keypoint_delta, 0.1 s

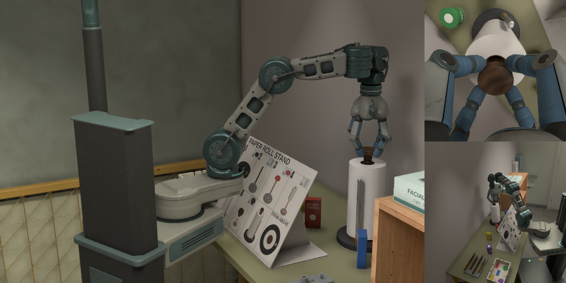R 434 519 1660, 1 100 0, -58 0 81, 43, tips 0 -30 159, 31 0 159, 0 32 159, -32 0 158. Base. Camera 808, -1 28 96, 100 3 0

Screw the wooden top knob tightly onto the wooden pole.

R500501501488500513511500487t500520489i470500483m500471484r529500484 B500500500
